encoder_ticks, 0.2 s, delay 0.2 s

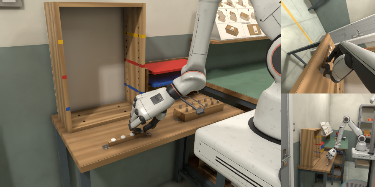R joints 3 36 134 -56 -54 -14, 514 135 23, 49 7 -87, 0 100 8, 0, tips 24 50 155, 26 82 157, 9 62 100, -14 57 89, -30 56 81. Torso joints 515. Base. Camera -181 561 480, 80 -49 -35, -52 -85 0
2083,2458,3577,1412,1436,1893,0,24,50,155,26,82,157,9,62,100,-14,57,89,-30,56,81,515,0,0,2048

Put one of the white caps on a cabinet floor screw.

2083,2426,3576,1360,1445,1936,0,25,51,154,26,80,156,9,62,100,-14,58,89,-30,56,81,515,0,0,2048
